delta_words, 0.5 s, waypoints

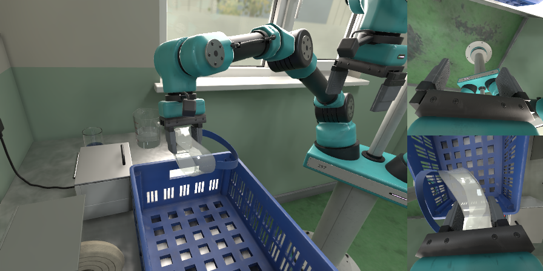R -23 270 456, 13 95 -27, -91 1 -41, 49. L 325 122 451, 0 100 0, -37 0 93, 94. Camera 525, 4 47 88, 100 -8 0

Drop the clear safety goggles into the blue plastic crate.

R right 10 down 96 near 68 cw 2 close 9 L right 0
